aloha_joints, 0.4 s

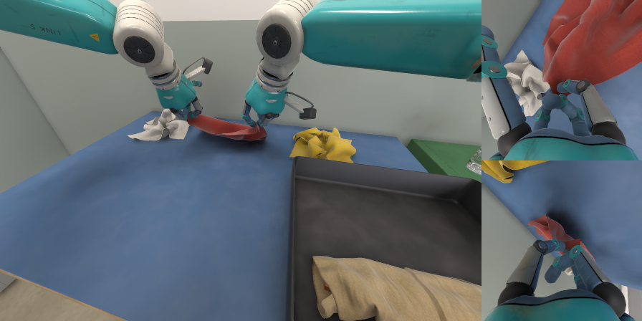R joints 70 9 -63 65 43 -69 -41, 579 57 94, 47 20 -86, -36 93 2, 0, tips 0 -2 119, -18 0 79, 0 11 124, -101 0 103. L joints 69 53 -80 96 -131 59 -20, 588 237 92, 55 -1 -84, -2 -100 0, 0, tips 0 -1 117, 98 0 106, 0 -13 126, 17 0 79. Torso joints 467. Base. Head 11 35. Camera 163 17 276, 80 16 -58, 20 -98 0
[1.211, 0.921, -1.393, 1.668, -2.284, 1.028, -0.358, 0.00, 0.000, -0.001, 0.117, 0.098, 0.000, 0.106, 0.000, -0.013, 0.126, 0.017, 0.000, 0.079, 1.228, 0.149, -1.093, 1.137, 0.748, -1.200, -0.723, 0.00, 0.000, -0.002, 0.119, -0.018, 0.000, 0.079, 0.000, 0.011, 0.124, -0.101, 0.000, 0.103, 0.467, 0.000, 0.000, 0.000, 0.200, 0.618]

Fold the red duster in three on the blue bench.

[1.263, 1.039, -1.384, 1.838, -2.230, 1.090, -0.326, 0.00, 0.000, -0.001, 0.116, 0.098, 0.000, 0.107, 0.000, -0.009, 0.125, 0.017, 0.000, 0.080, 1.266, 0.205, -1.087, 1.325, 0.748, -1.348, -0.571, 0.00, 0.000, 0.000, 0.118, -0.018, 0.000, 0.079, 0.000, 0.009, 0.123, -0.101, 0.000, 0.103, 0.467, 0.000, 0.000, 0.000, 0.199, 0.619]
